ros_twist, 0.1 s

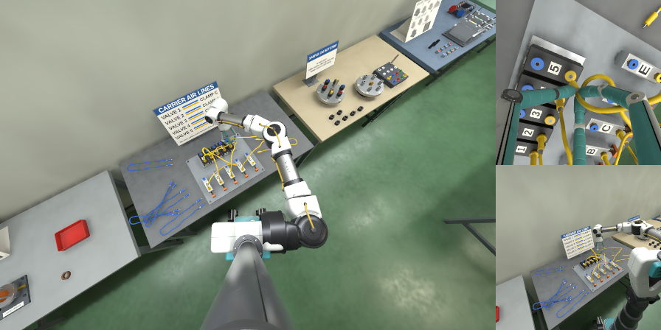R 593 98 134, -18 -10 -98, -88 -42 21, 2, tips 0 -11 199, 6 3 199, -3 4 199. Base. Head -2 69. Camera 34 -5 1141, 36 -1 -93, -4 -100 0

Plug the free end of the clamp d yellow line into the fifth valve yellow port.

twist: {linear: {x: 0.002, y: -0.002, z: -0.041}, angular: {x: -0.04, y: -0.04, z: 0.02}}
gripper: {position: 0.005}
thumb: {thumb_x: 0.000, thumb_y: 0.000, thumb_z: 0.000}
index: {index_x: 0.000, index_y: 0.000, index_z: 0.000}
middle: {middle_x: 0.000, middle_y: 0.000, middle_z: 0.000}
cmd_vel: {linear: {x: 0.000, y: 0.000}, angular: {z: 0.00}}
head: {pan: 0.00, tilt: 0.00}
